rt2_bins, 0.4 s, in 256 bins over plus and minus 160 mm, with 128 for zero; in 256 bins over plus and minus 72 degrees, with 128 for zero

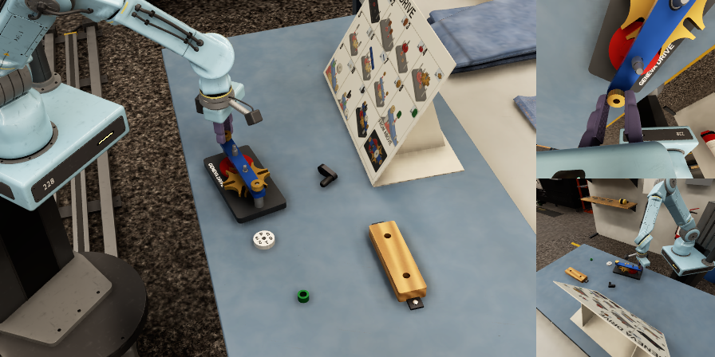R 508 166 81, -1 -1 -100, 15 -99 0, 23. Camera 1345 -785 1064, -46 60 -66, 83 56 -7

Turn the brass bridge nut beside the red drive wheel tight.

0 121 130 128 128 128 47 255
